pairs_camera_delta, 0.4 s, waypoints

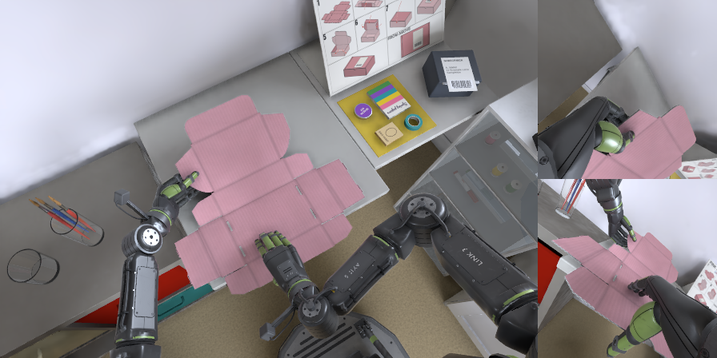R 7 206 897, -13 12 98, -49 -87 5, 96, tips 15 -12 123, 21 107 124, 3 109 124, -13 107 122, -28 104 102. L -190 -11 911, 71 -60 36, 54 15 -83, 0, tips 15 -42 123, 21 -56 125, 4 -53 125, -12 -51 122, -28 -53 109. Base. Camera 903, -2 -38 -92

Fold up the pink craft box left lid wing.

R: position x=+1 y=+2 z=+6 rotation rx=-1.3 ry=+0.8 rz=-0.8 thumb thumb_x=+0 thumb_y=+0 thumb_z=+0 index index_x=+0 index_y=-1 index_z=+0 middle middle_x=+1 middle_y=-6 middle_z=+3 ring ring_x=+0 ring_y=+0 ring_z=+0 little little_x=+0 little_y=+0 little_z=+0 | L: position x=+2 y=+0 z=-5 rotation rx=+1.1 ry=-0.2 rz=+1.8 thumb thumb_x=+3 thumb_y=-20 thumb_z=-9 index index_x=-1 index_y=+15 index_z=-6 middle middle_x=+1 middle_y=+7 middle_z=-3 ring ring_x=+0 ring_y=+4 ring_z=-2 little little_x=+0 little_y=+0 little_z=+0 | base forward=+0 left=+0 turn_left=+0.0
